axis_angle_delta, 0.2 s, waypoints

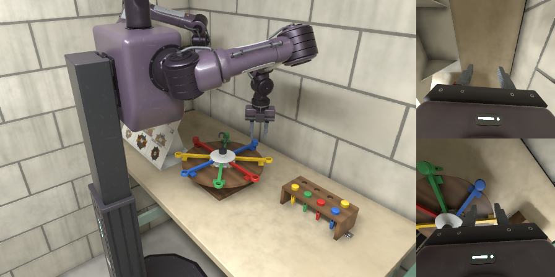R 469 -86 178, 1 0 -100, 75 -66 0, 40. L 473 340 271, 0 0 -100, 100 0 0, 56. Base. Camera -287 -877 743, 48 74 -47, 83 -55 -1

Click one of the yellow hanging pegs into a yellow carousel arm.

right position: 0.3 -1.4 -0.5; rotation: -0.23 0.97 0.03 0.4
left position: 0.0 0.0 0.0; rotation: 0.14 0.20 -0.97 0.4
base: 0.0 0.0 0.0
